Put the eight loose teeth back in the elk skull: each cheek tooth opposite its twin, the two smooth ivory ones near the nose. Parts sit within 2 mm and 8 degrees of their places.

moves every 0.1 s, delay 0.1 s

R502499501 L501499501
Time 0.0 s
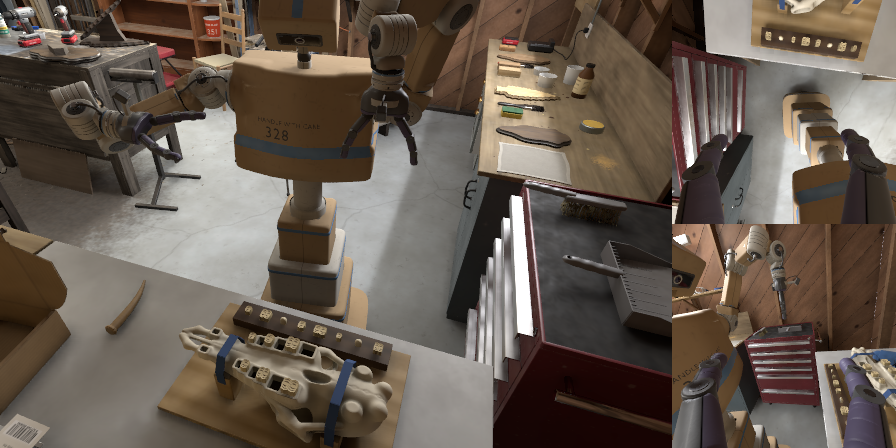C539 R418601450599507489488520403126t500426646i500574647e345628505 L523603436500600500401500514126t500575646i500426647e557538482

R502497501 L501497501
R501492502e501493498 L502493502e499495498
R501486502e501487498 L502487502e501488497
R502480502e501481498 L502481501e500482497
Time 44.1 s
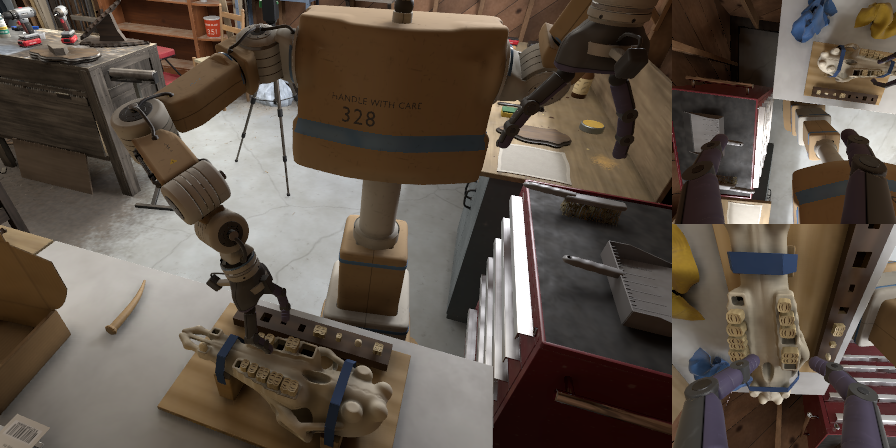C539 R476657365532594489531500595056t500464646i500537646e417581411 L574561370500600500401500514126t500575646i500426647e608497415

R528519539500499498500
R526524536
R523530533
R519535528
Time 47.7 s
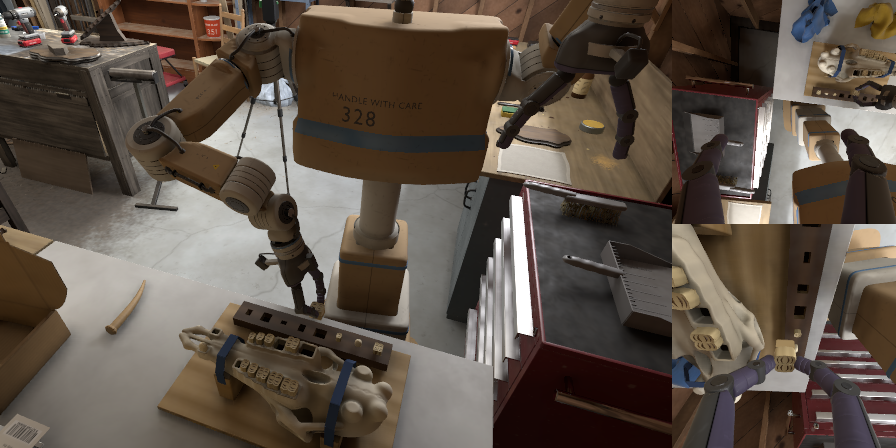C539 R492660381534594489531500595018t500483645i500518646e421588411 L574561369500600500401500514126t500575646i500426647e608497415

R493484459
R493499462
R495509476t500521490i500469484
R498513492t500524488i500465481
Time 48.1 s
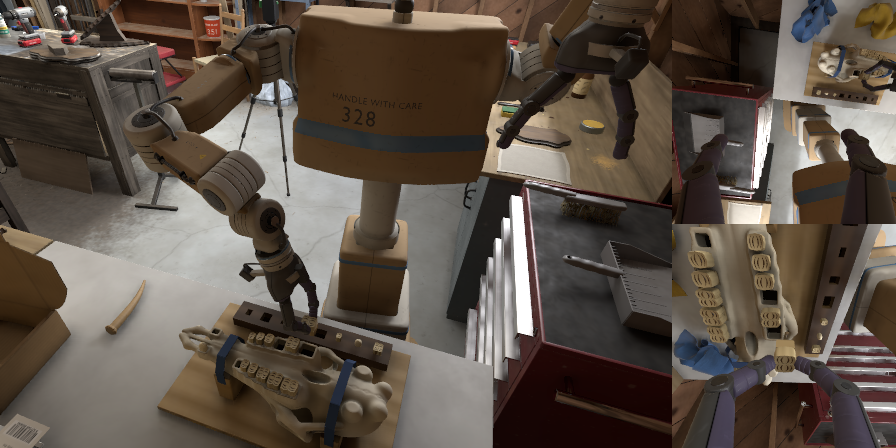C539 R489653364534594490531499595018t500484645i500517646e425580405 L575561369500600500401500514126t500575646i500426647e608497415

R500509500t500521490i500468484
Rt500515494i500477490
Rt500510496i500485494
hold
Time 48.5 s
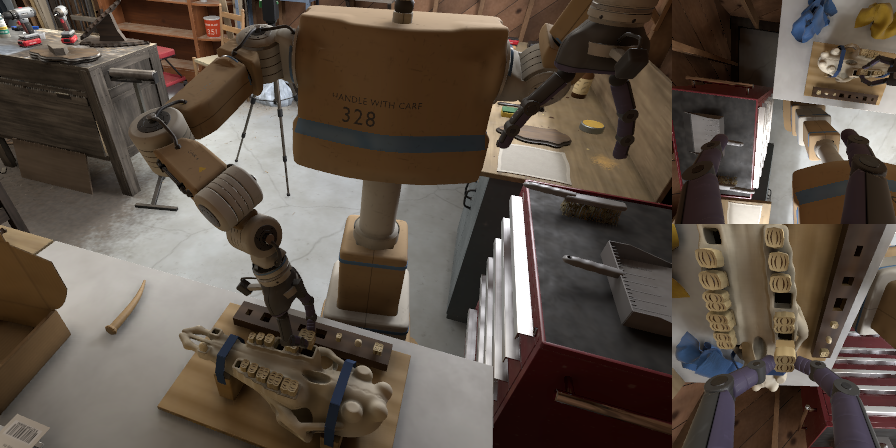C539 R488657361534594489531500595018t500483645i500518646e427582405 L575561369500600500401500514126t500575646i500426647e608497415

hold
hold
R500499502
hold
R500499502
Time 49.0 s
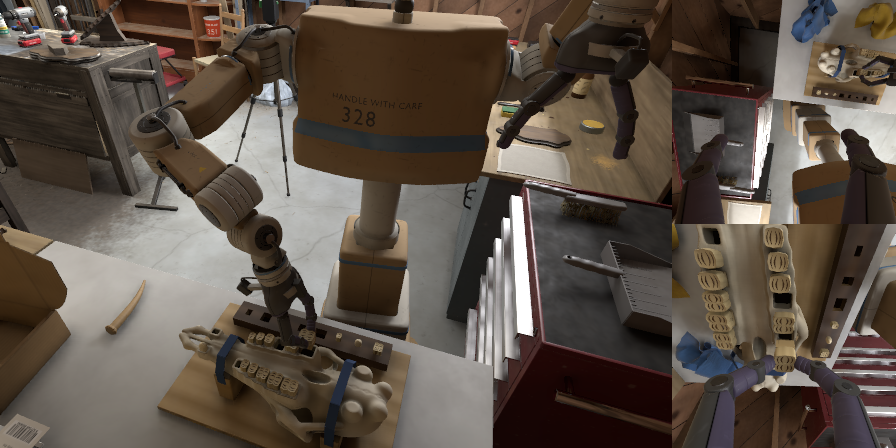C539 R488657361534594489531500595019t500483645i500518646e427582405 L575561369500600500401500514126t500575646i500426647e608497415

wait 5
R500505501
R501511501
R501513501
R500512501
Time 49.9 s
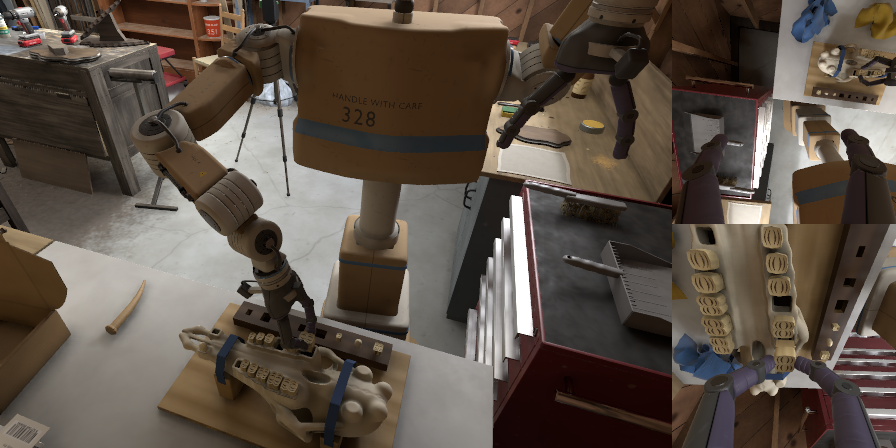C539 R488660361534594489531500595019t500483645i500518646e427584405 L575561369500600500401500514126t500575646i500426647e608497415

R500512502
R500510502
R500510502t500513495i500480492
R500509501t500515494i500477490
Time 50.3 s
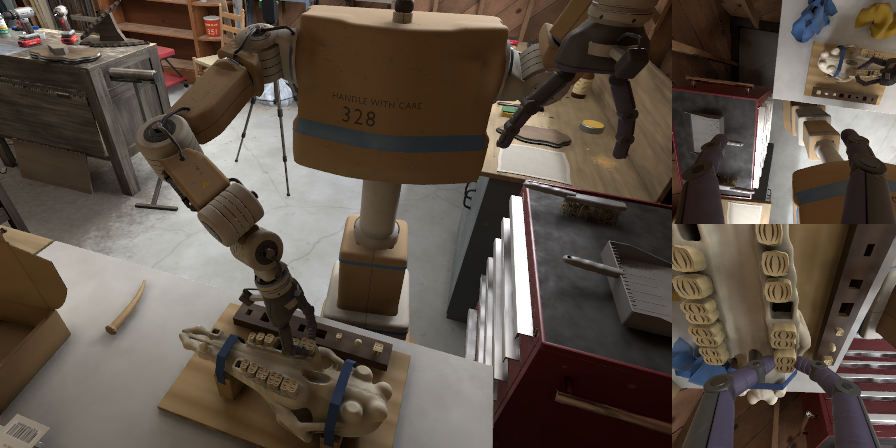C539 R488664361534593489531500595019t500483645i500518645e428586406 L575561370500600500401500514126t500575646i500426647e608497415

Rt500518492i500473488
Rt500519491i500469485
Rt500522490i500466482
Rt500523489i500464481
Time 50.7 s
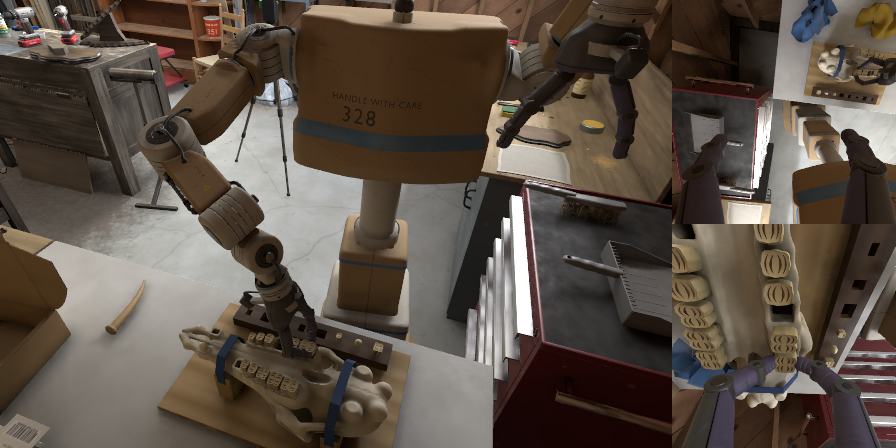C539 R489666361534593489531500595018t500484644i500518645e428587406 L575561370500600500401500514126t500575646i500426647e608497415

Rt500517492i500472487
Rt500506498i500490497
R500503503t500499500i500501500
R500501503t500496500i500503500
R500500502t500494500i500504500
R500497502t500485502i500511501
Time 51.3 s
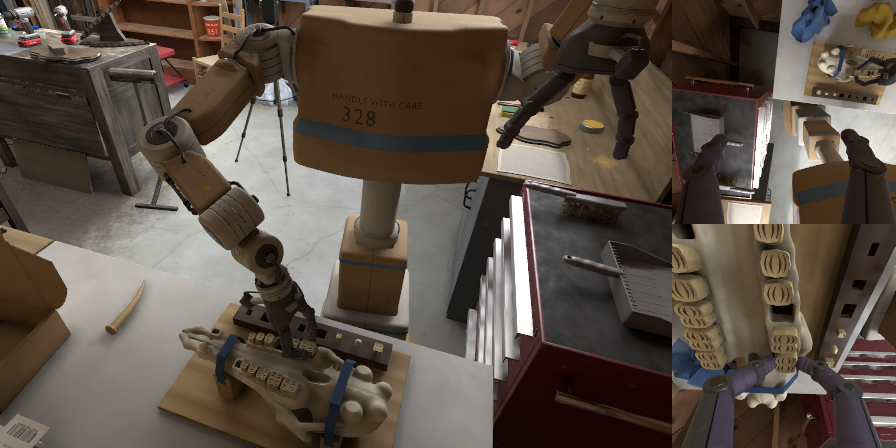C539 R489666361534593489531500595021t500483644i500521646e428587406 L575561369500600500401500514126t500575646i500426647e608497415

R500492503t500483502i500511501
R501482504t500486502i500507501
R504475508t500497500
R513479522
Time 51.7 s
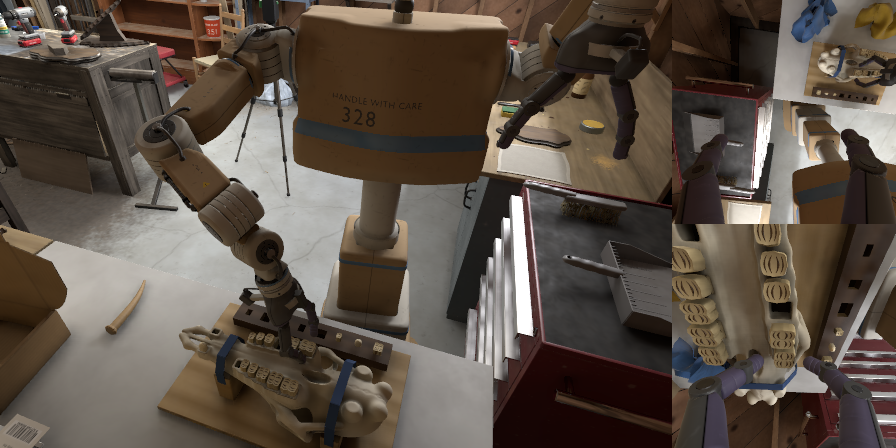C539 R489663362534594489531500595048t500467646i500531646e428585406 L575561369500600500401500514126t500575646i500426647e608497415

R523492537t500503500
R526508542501500501500e505512502
R525523540e510518502
R521534533
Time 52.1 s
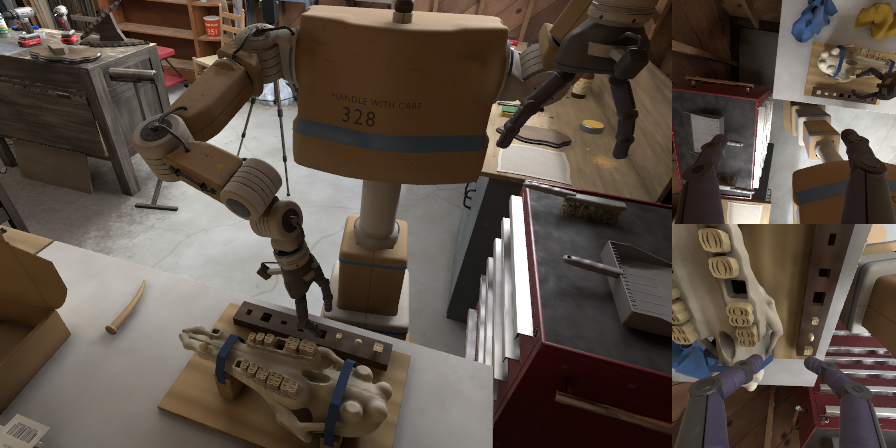C539 R496659375533594489531500595047t500468646i500531647e427587406 L575561370500600500401500514126t500575646i500426647e608497415

R517542527
R511543518
R506542512
R502530506
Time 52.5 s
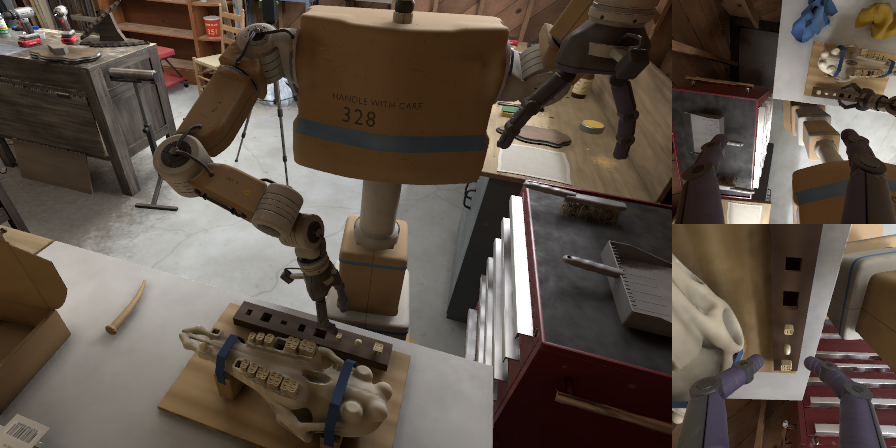C539 R504677386532594490531499595046t500469646i500531647e432598410 L575561369500600500401500514126t500575646i500426647e608497415

R500519502
R499508501
hold
R500499501
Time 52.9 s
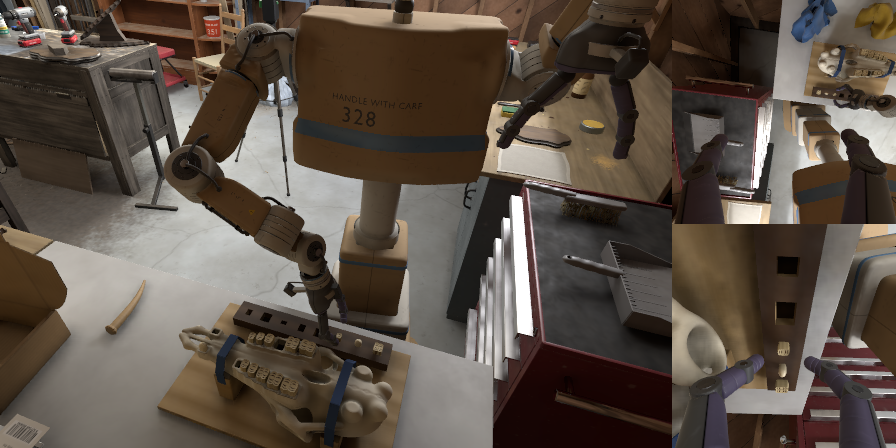C539 R504686387533594490531499595046t500469646i500531647e433603413 L575561369500600500401500514126t500575646i500426647e608497415

hold
hold
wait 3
R500507501t500512500i500488500
R500514500
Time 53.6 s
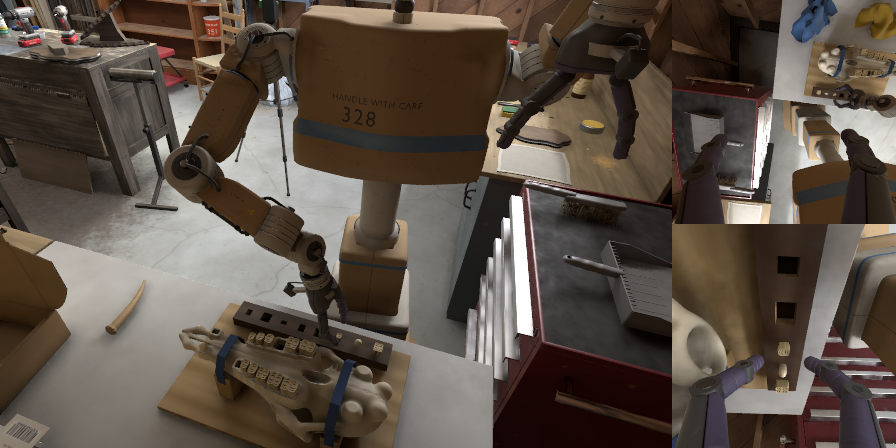C539 R504686387533594490531500595046t500469646i500531647e433603413 L575561369500600500401500514126t500575646i500426647e608497415

R500511501t500512500i500488500
R500505501t500512500i500487500
Rt500503499i500495498
Rt500512496i500482493
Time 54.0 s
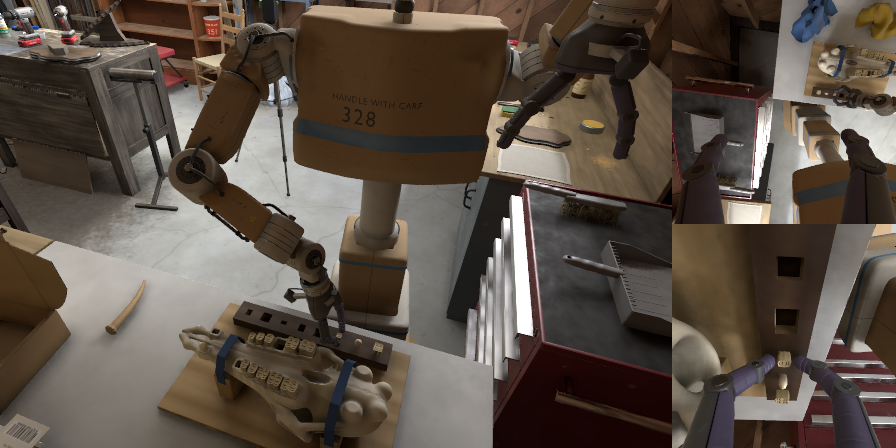C539 R504691387533594490531499595018t500483646i500518647e434605414 L575561369500600500401500514126t500575646i500426647e608497415

Rt500520490i500470484
R500497501i500473487
R500491501t500513495i500483493
R499483501t500511496i500485495
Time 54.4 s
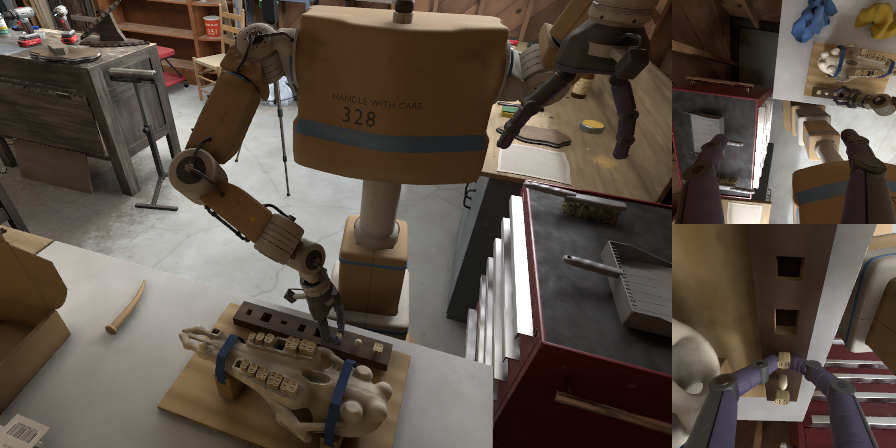C539 R504691387533594490531500595009t500487645i500512645e434605414 L575561369500600500401500514126t500575646i500426647e608497415

R498473500i500485494
R496464498
R489457493t500513494i500480491
R482454488t500516492i500476488
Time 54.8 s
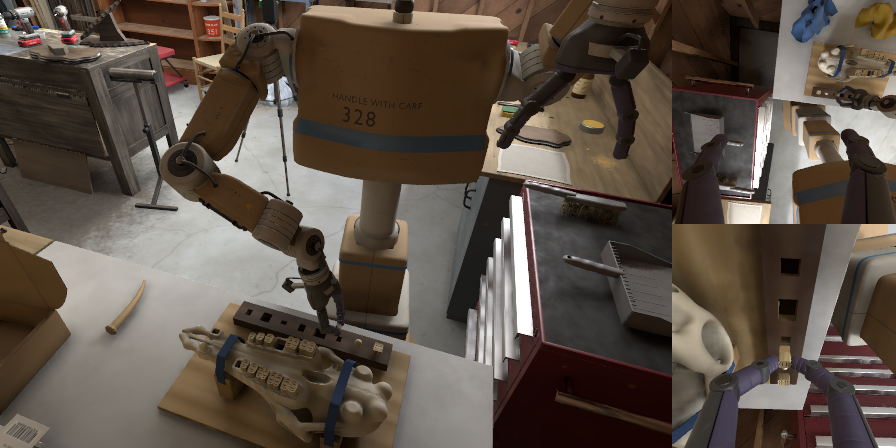C539 R503681386533594489531500595010t500487645i500513646e431601412 L575561369500600500401500514126t500575646i500426647e608497415

R474456483t500518491i500473486
R469462480t500520490i500470484
R465467477t500522488i500467481
R462471474t500523487i500466479
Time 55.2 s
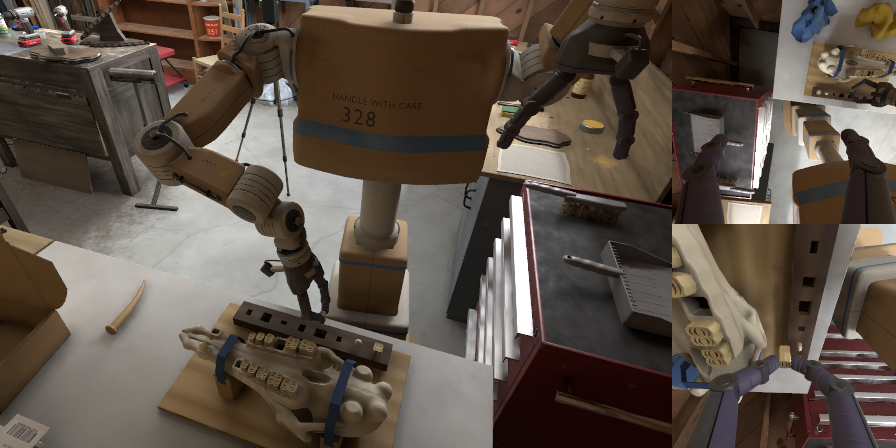C539 R493663379533594489531500595009t500488645i500513646e423589410 L575561369500600500401500514126t500575646i500426647e608497415

R460477473t500521489i500469483
R458481472t500515493i500477489
R457486471t500509496i500485493
R458491472
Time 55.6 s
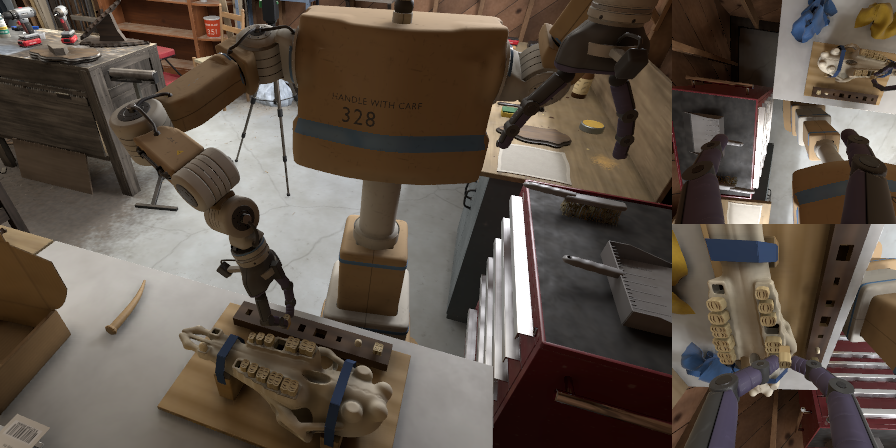C539 R476653367533594490531499595009t500488645i500513646e416580411 L574561369500600500401500514126t500575646i500426647e608497415

R461500474t500510496i500484493
R466508476
R478514486t500514494i500480491
R491514495t500516493i500477489
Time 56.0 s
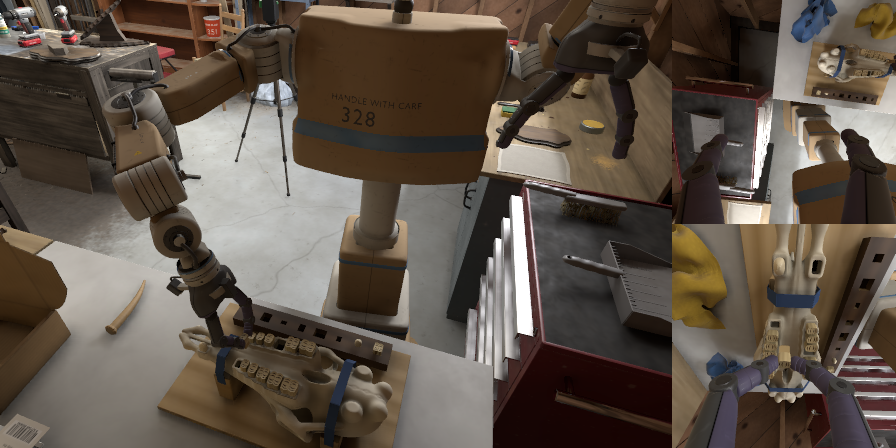C539 R459653355533594490531499595010t500487645i500513646e416576410 L574561369500600500401500514126t500575646i500426647e608497415

R499508500t500515493i500478490
Rt500511495i500484493
hold
hold
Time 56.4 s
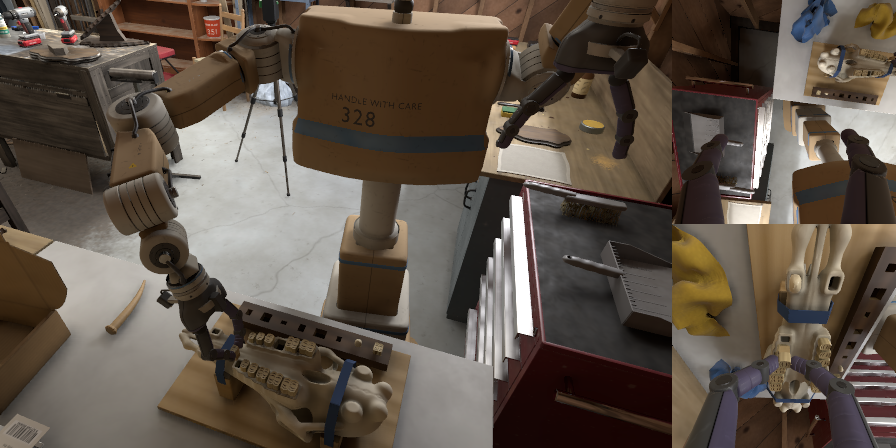C539 R456657353533594490531499595009t500487645i500513646e417577410 L574561369500600500401500514126t500575646i500426647e608497415

hold
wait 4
R502498502
hold
hold
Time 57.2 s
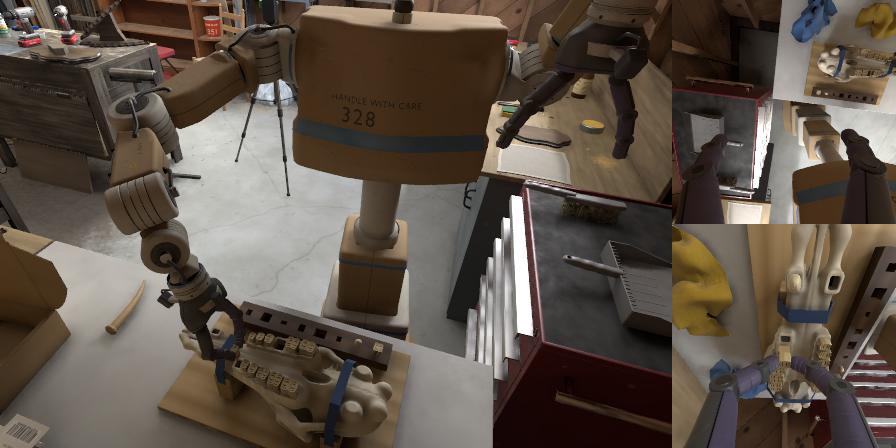C539 R457657353533594490531500595010t500487645i500513646e417577410 L574561369500600500401500514126t500575646i500426647e608497415

hold
R501505502
R502512502
R502514502
R501513502
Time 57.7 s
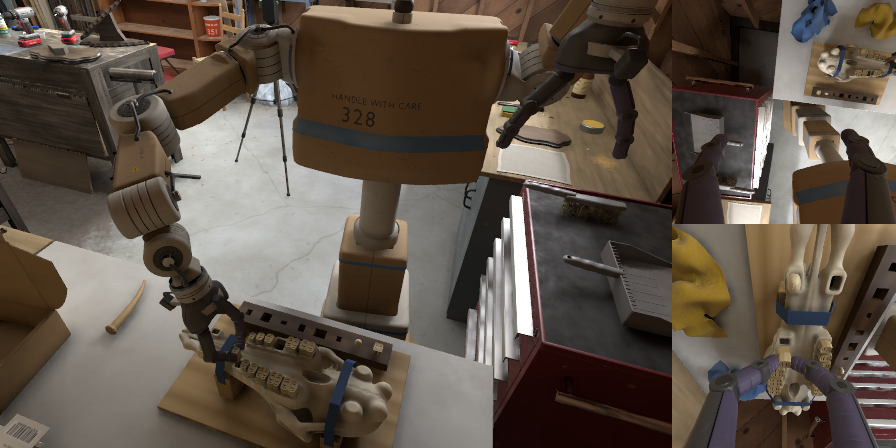C539 R457660353533594490531499595010t500487645i500513646e418579410 L574561369500600500401500514126t500575646i500426647e608497415

R501512502
R501510501
R501508501
R501505502
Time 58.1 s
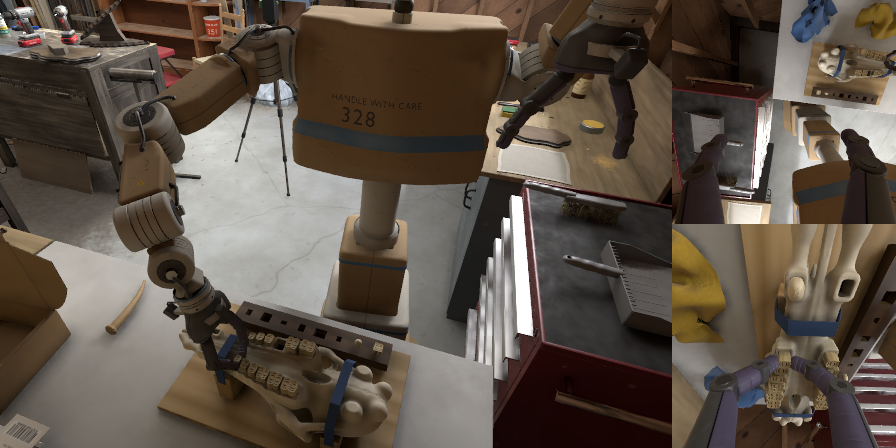C539 R457665353533594490531499595010t500487645i500513646e419582409 L574561369500600500401500514126t500575646i500426647e608497415

R501505502t500513494i500480492
Rt500516493i500477490
Rt500519491i500474488
Rt500521489i500471485
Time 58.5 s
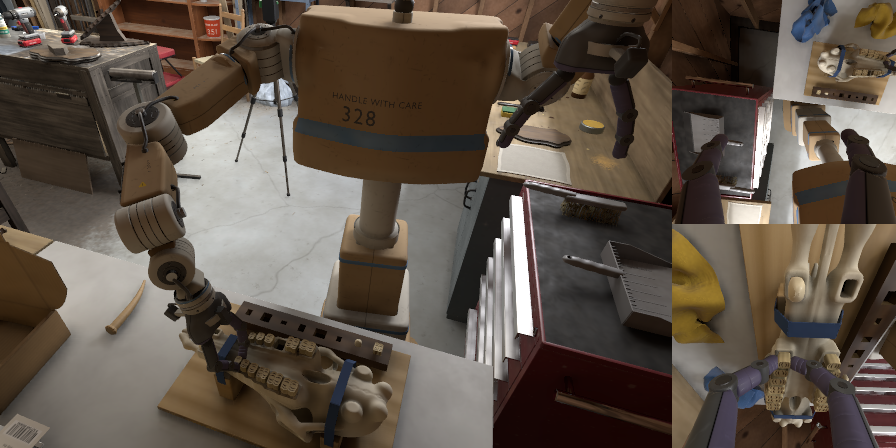C539 R457666353533594490531500595009t500487645i500513645e420582409 L575561370500600500401500514126t500575646i500426647e608497415

Rt500517492i500476489
R501503502t500506498i500491497
Rt500498500i500501500
R501501502t500496500i500503500
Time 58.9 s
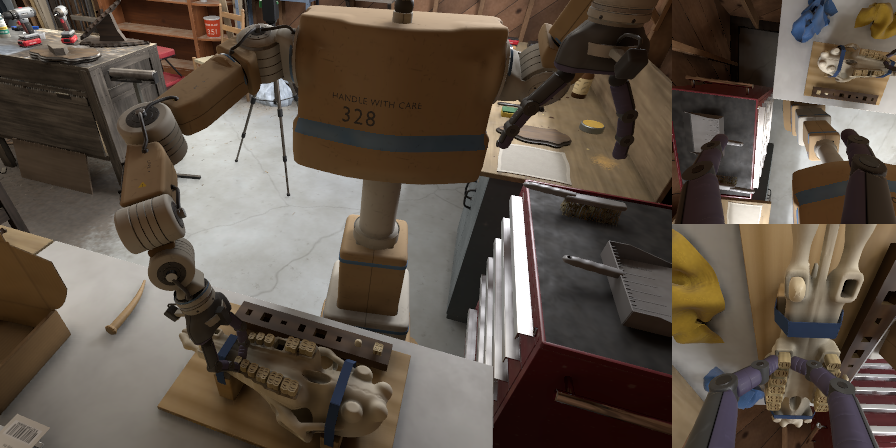C539 R457666353533594490531499595009t500487645i500513645e420582409 L574561369500600500401500514126t500575646i500426647e608497415

R501500502t500495500i500505501
R500497502t500485500i500517502
R501493502t500486501i500521503
R502484503t500490501i500521502
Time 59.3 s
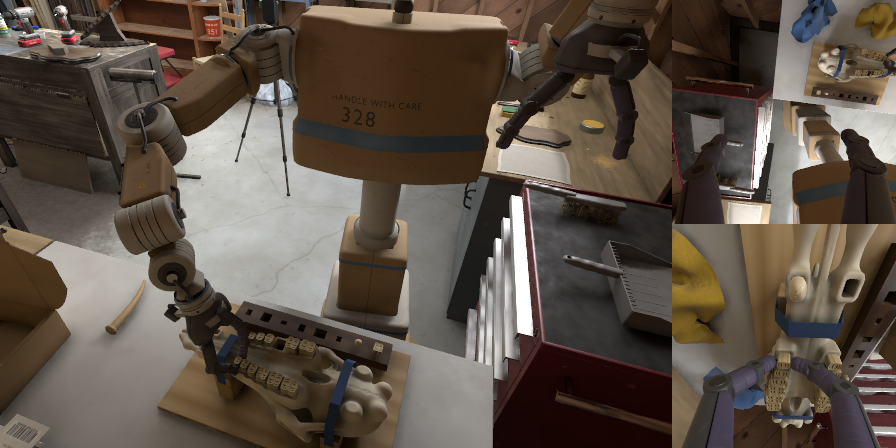C539 R457666353533594490531499595021t500480645i500517645e420582409 L574561369500600500401500514126t500575646i500426647e608497415

R506477505i500507500
R522478512i500498500e496491501
R537483519
R545491524
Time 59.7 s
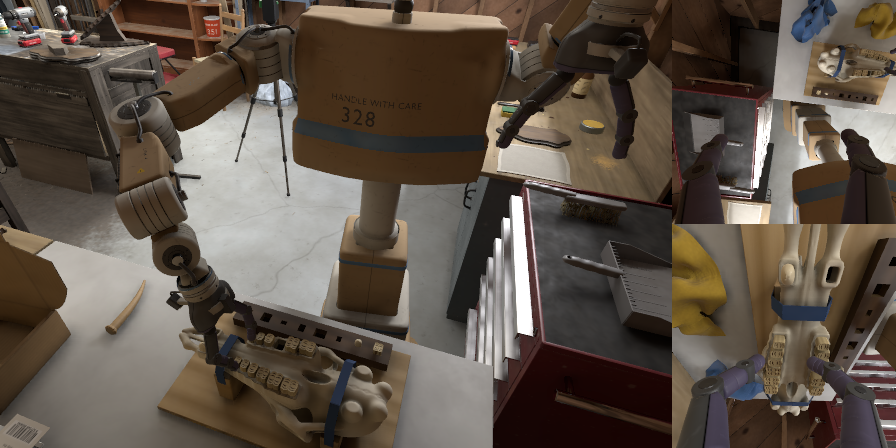C539 R461658355533594489531500595047t500470646i500533646e417579410 L574561369500600500401500514126t500575646i500426647e608497415

R548498525
R547503525i500499500
R546506524500500500500
R545510524
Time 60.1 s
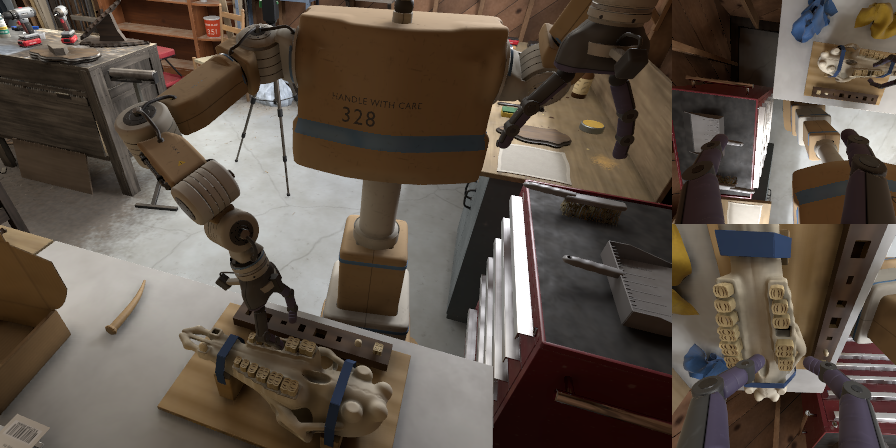C539 R481657365532594489531500595044t500470646i500530647e420582409 L575561369500600500401500514126t500575646i500426647e608497415

R545514524
R543518523
R542522523
R539527521
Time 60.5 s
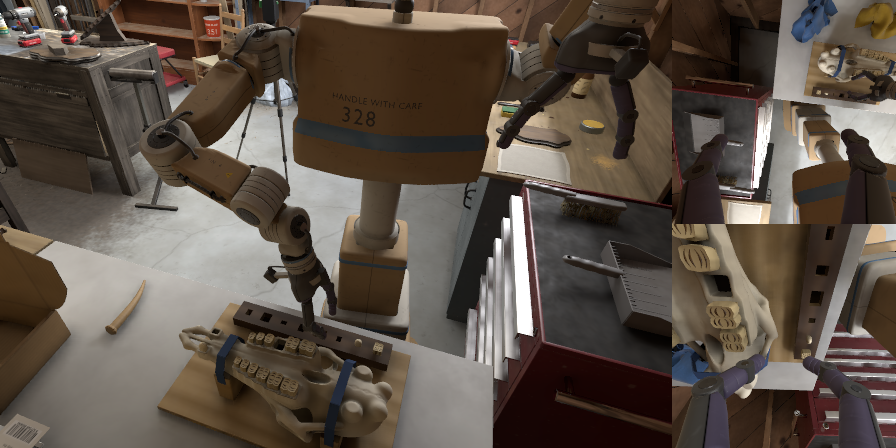C539 R500664375532594489531500595044t500470646i500530647e430589406 L575561369500600500401500514126t500575646i500426647e608497415

R534533518
R524536514500500500500
R514535509
R506528505
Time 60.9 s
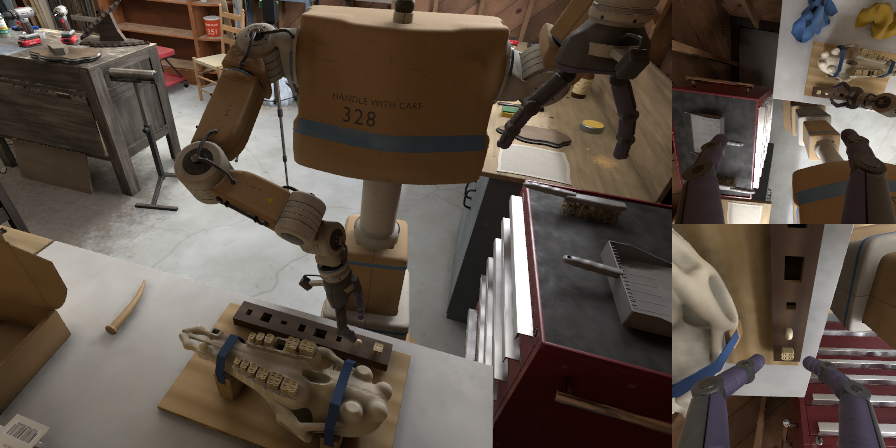C539 R514678382532594490531500595044t500470646i500530647e442599406 L575561369500600500401500514126t500575646i500426647e608497415

R501517502
R499507501
hold
hold
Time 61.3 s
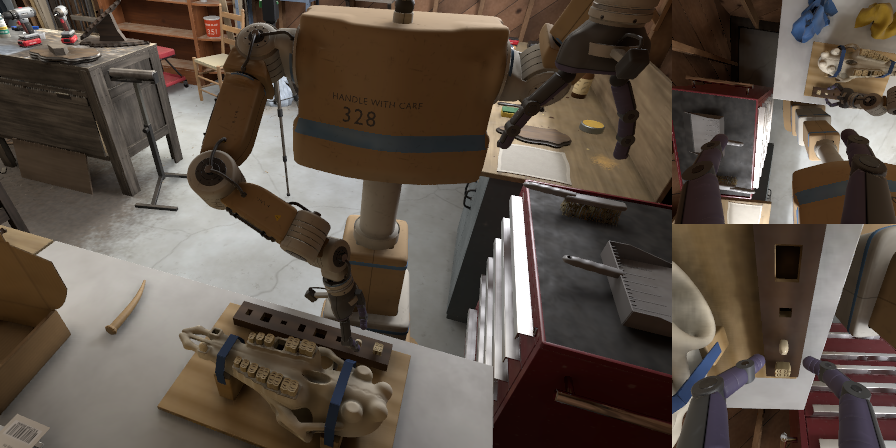C539 R516686383532594490531500595044t500470646i500530647e445603409 L575561369500600500401500514126t500575646i500426647e608497415

hold
hold
hold
R499499501
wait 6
R499507501t500513500i500488500
R499514501
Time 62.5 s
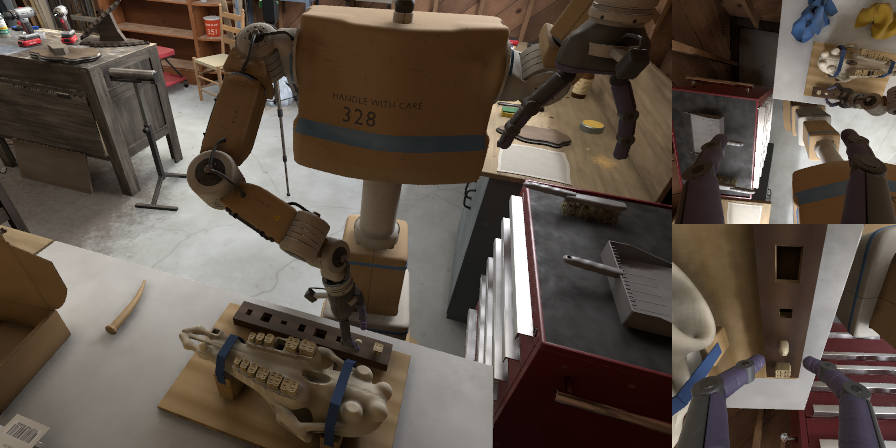C539 R516686383532594490531500595044t500470646i500530647e444604409 L575561369500600500401500514126t500575646i500426647e608497415

R500512501t500513500i500488500
R500505502i500488500
Rt500506500i500495500
R499500502t500506500i500494500
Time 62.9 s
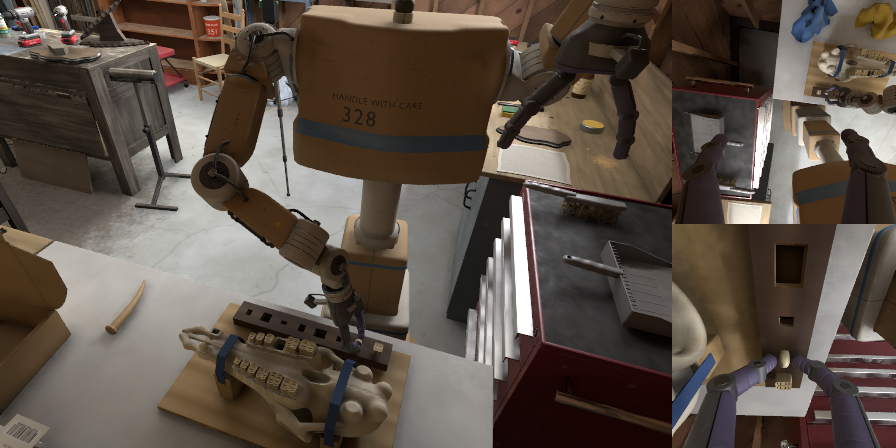C539 R516691383532594490531500595016t500484646i500516647e446605410 L575561369500600500401500514126t500575646i500426647e608497415

Rt500507498i500492497
R499499502t500513494i500481491
R500493502t500515492i500477488
R499483501t500510495i500484493
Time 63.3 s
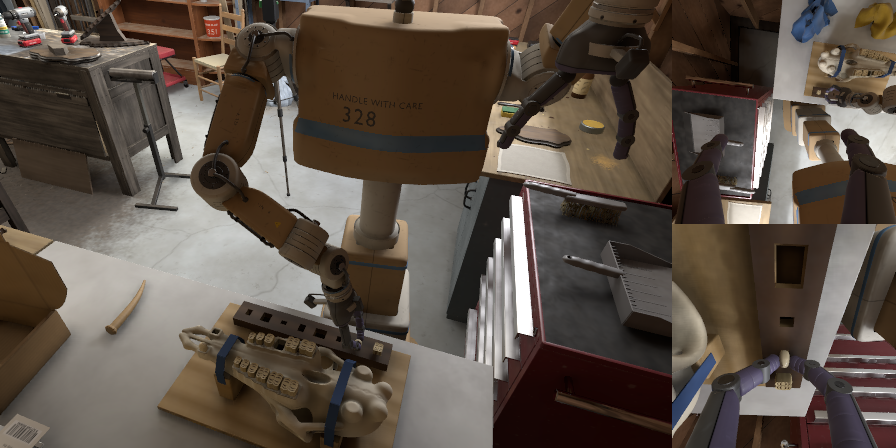C539 R515691383532594490531500595007t500488646i500512646e445605410 L575561369500600500401500514126t500575646i500426647e608497415

R497471500t500506497i500490496
R493463500t500505498i500492497
R483458498t500507497i500489495e481476491
R473455497t500510496i500486494
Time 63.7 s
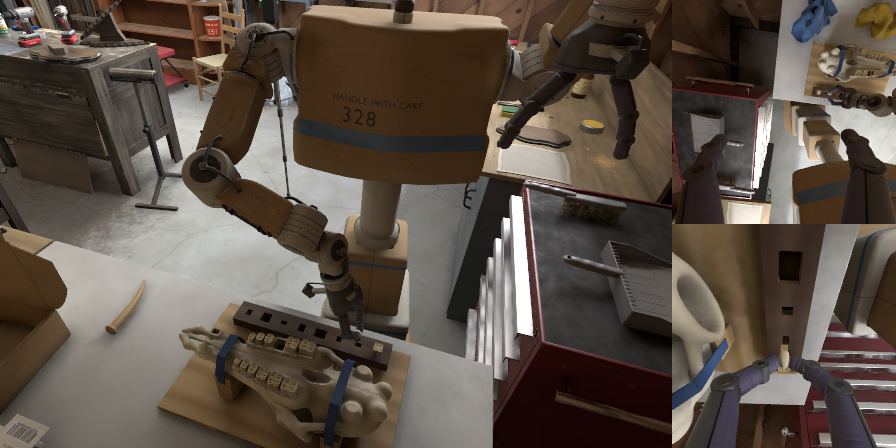C539 R514681383532594489531500595007t500488646i500512646e442601408 L575561369500600500401500514126t500575646i500426647e608497415

R464458495t500511495i500483492
R457463494t500513494i500481491
R452469494t500514494i500479490
R450474494t500515493i500478489
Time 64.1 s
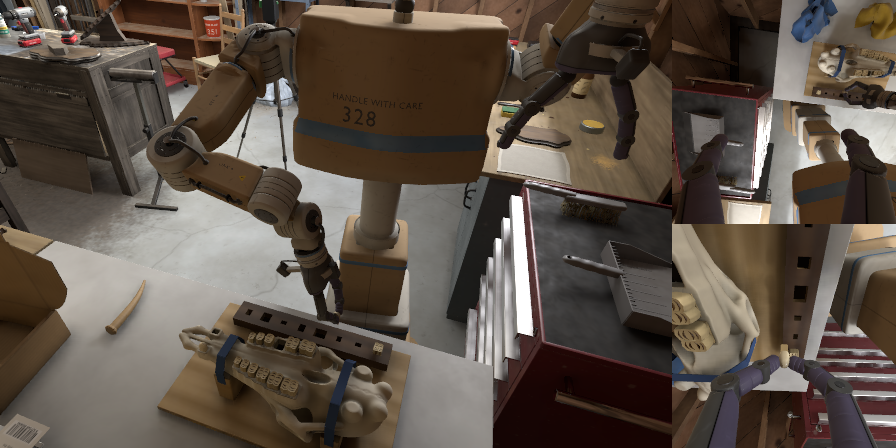C539 R500664380532594489531500595007t500488645i500511646e429590407 L575561369500600500401500514126t500575646i500426647e608497415

R449477493
R448481492500499500500
R447485492t500512495i500481492
R447487492t500510496i500483493
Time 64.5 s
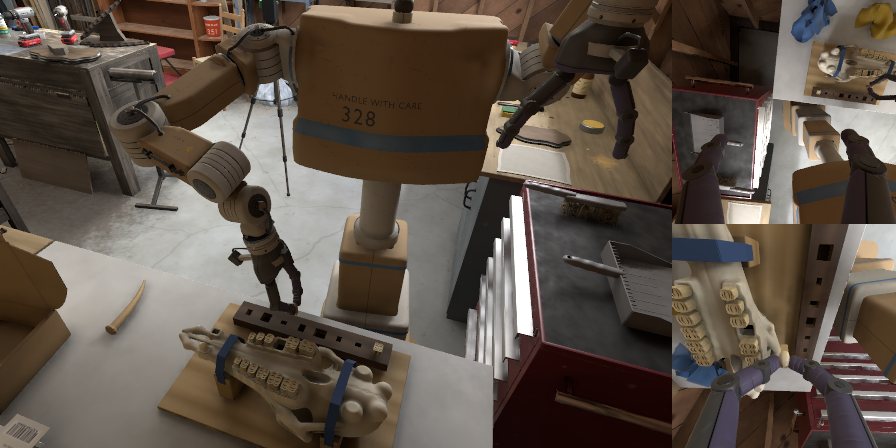C539 R478654377532594489531500595006t500489645i500511646e413582415 L574561369500600500401500514126t500575646i500426647e608497415

R447491492t500506498i500490496
R447495492i500491496
R450503493
R457509494t500506498
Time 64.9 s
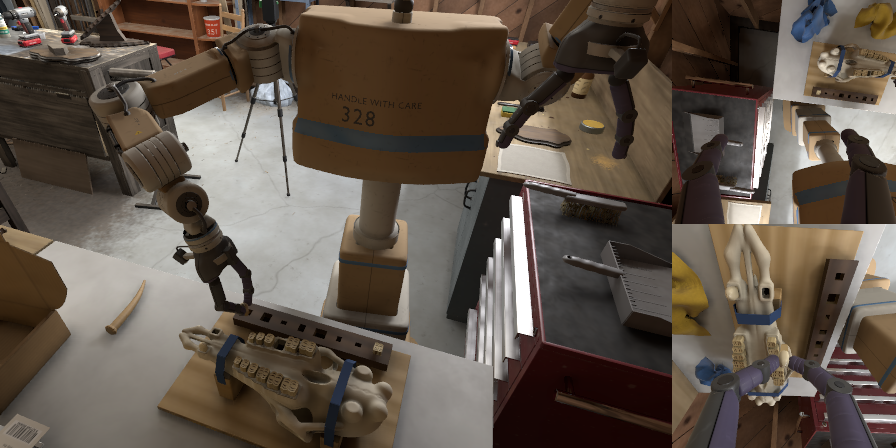C539 R455651373533594490530500595007t500488646i500511646e403577424 L574561369500600500401500514126t500575646i500426647e608497415

R473513497i500491497
R490513499500500501500
R498509500i500492497
R501502501
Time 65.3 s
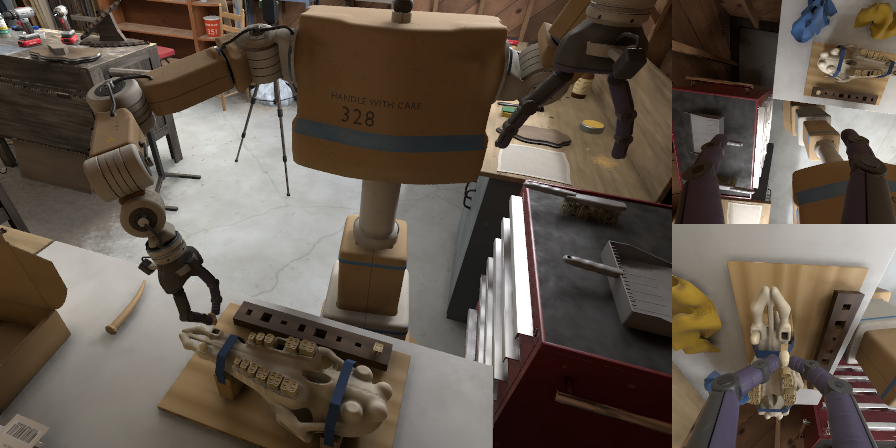C539 R442656371533594490530499595008t500488646i500512646e401577427 L574561369500600500401500514126t500575646i500426647e608497415

Rt500505498
Ri500492497
hold
Ri500493497
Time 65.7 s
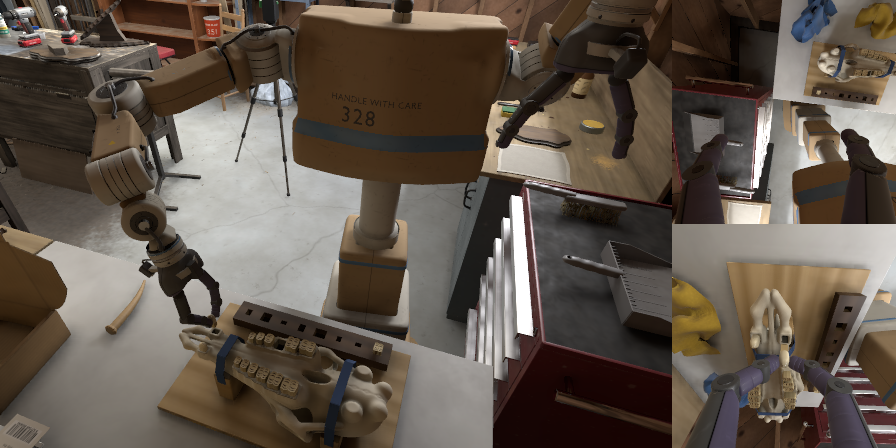C539 R442657371532594490530500595008t500488646i500512647e401578427 L574561369500600500401500514126t500575646i500426647e608497415

R502498501
R503498501
hold
hold
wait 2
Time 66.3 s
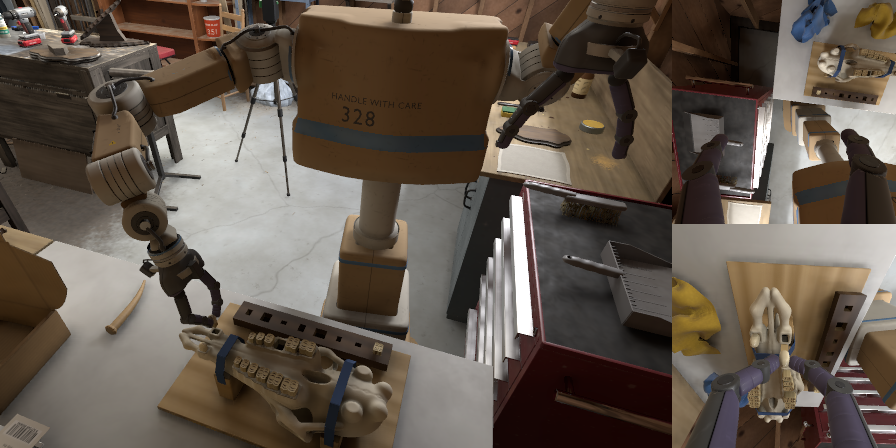C539 R442657371532594490530500595008t500488646i500512646e401578426 L574561369500600500401500514126t500575646i500426647e608497415

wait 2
R502505502t500508496i500487494
R502512502t500512495i500483492
R502513501i500482492
R502512501
R502511502
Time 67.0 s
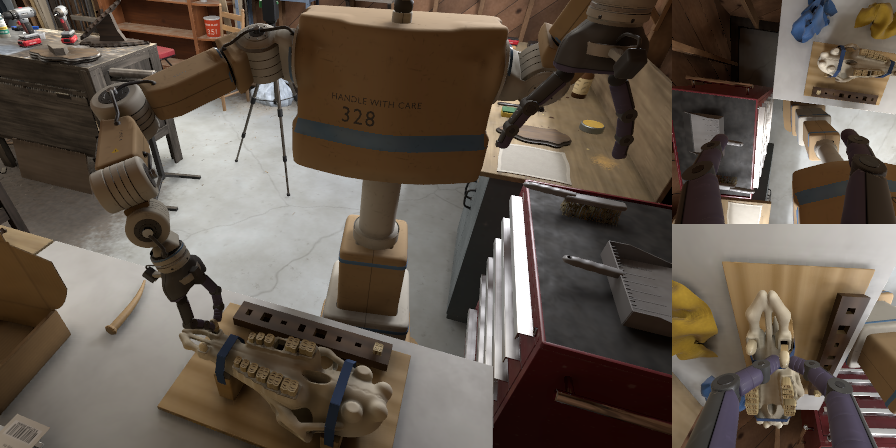C539 R442661371532594490530500595007t500488646i500511646e402580426 L574561369500600500401500514126t500575646i500426647e608497415

R501510502
R502509501t500514494i500479490
R502507501t500517492i500475487
R502506502t500518491i500471484
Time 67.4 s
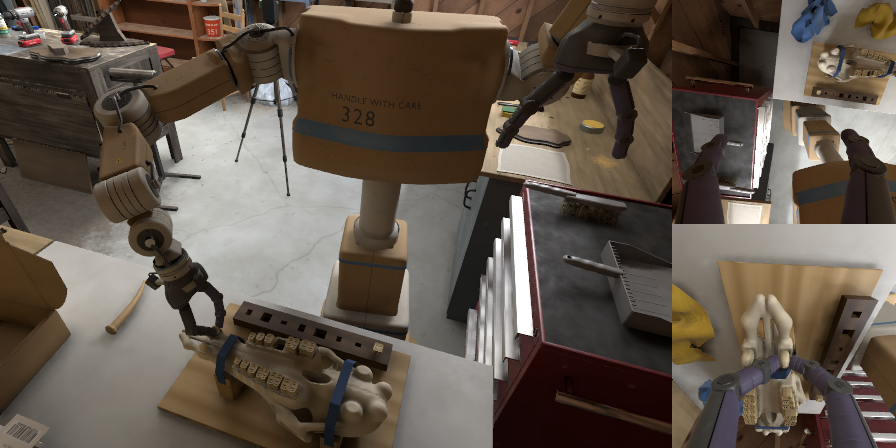C539 R442665371532594490530500595006t500489645i500512646e403582426 L574561370500600500401500514126t500575646i500426647e608497415

Rt500520490i500468482
Rt500523488i500465479
Rt500524486i500464477
Rt500518491i500471485
